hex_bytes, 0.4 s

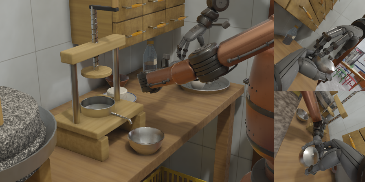R 210 425 1457, 4 100 7, -94 6 -34, 80, tips 13 -6 104, 17 86 105, 3 87 106, -11 87 103. L 207 467 1457, 99 0 15, 15 0 -99, 59, tips 12 -1 105, 18 -72 105, 3 -73 105, -10 -67 102. Camera 647, 0 36 93, 100 1 0

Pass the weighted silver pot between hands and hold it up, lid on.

76279B6917F68078650008007F08048078107FE80080080080080080080080080080080080073480D8018017F2809803800800800800800800
